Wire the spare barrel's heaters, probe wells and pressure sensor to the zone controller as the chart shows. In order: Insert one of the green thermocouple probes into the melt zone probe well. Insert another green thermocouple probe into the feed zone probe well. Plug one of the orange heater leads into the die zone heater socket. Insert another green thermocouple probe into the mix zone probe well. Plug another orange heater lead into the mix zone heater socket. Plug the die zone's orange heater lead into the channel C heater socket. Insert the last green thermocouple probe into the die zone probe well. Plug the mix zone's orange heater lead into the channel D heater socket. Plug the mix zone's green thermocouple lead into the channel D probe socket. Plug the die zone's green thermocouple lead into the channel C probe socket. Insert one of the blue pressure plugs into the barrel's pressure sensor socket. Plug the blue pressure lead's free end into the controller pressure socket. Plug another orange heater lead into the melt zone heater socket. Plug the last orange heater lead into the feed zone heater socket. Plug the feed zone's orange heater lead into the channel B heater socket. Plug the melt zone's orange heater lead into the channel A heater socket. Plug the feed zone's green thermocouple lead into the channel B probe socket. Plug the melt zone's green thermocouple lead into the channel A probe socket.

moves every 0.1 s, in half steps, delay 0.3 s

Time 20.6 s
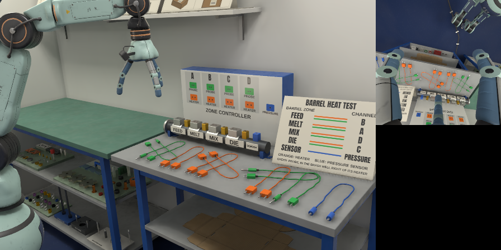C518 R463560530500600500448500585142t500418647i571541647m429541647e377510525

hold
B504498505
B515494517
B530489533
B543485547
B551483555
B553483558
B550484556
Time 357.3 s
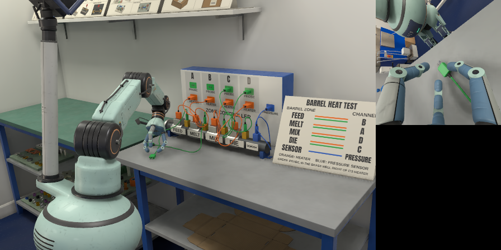C518 R449654642484564425513577563042t500471646i525514647m475515647e444572614

R500510497
R501508498t500504500i496498500m505497500
R500506500t500504500i496498500m505497500
R500508500t500504500i496498500m505498500
R500508500t500504500i496499500m505498500
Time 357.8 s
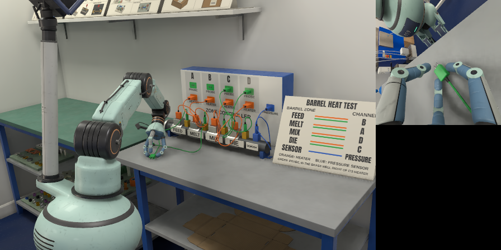C518 R448658641484564425513577563033t500475646i522512646m479511647e444573614

R500508500t500504500i500502500m501501500
Rt500504500
Rt500504500
Rt500504500i500504501
Rt500504500
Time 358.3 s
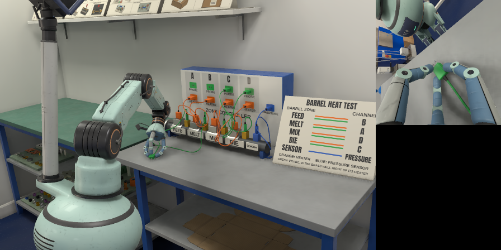C518 R449659641484565425513576563024t500481646i520507646m482507646e444573614

Rt500504500
Rt500504500
Rt500504500
Rt500504500
Rt500504500
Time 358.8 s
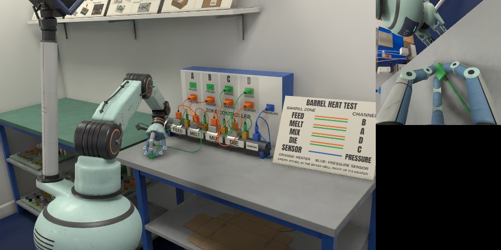C518 R448659641484565425513576563019t500488646i520508646m482507646e444573614

R500506497t500504500
Rt500504500
Rt500502498i496501499m505500498
Rt500505496i491498497m510498496
Rt500508495i487496495m514495494
R500500500m513496495
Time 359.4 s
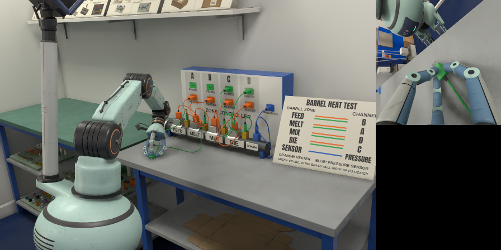C518 R448659641484565425513576563016t500493647i520508646m482507646e444573614

R500492500
R500486500
R500480500t500504498i487496495
R500476500m513495494
R498474499i487496494
